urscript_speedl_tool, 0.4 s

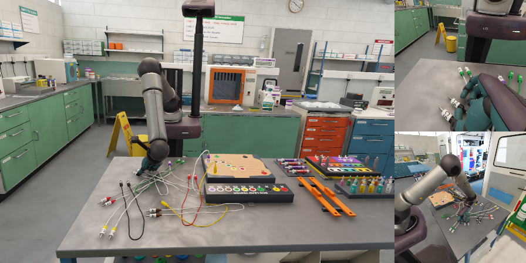R -226 500 959, -52 85 12, 17 -4 98, 11, tips 17 28 106, 17 66 108, 7 44 74, -10 40 66, -22 39 59. Base. Camera 506, 1 30 95, 100 -5 0

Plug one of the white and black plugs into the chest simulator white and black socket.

speedl(in_tool([-0.008, 0.001, 0.018, 0.11, 0.01, -0.17]), a=5)
rq_move(225)
set_thumb([0.000, 0.000, 0.000])
set_index([0.000, 0.000, 0.000])
set_middle([0.000, 0.000, 0.000])
set_ring([0.000, 0.000, 0.000])
set_little([0.000, 0.000, 0.000])
set_base([0.000, 0.000, 0.000])
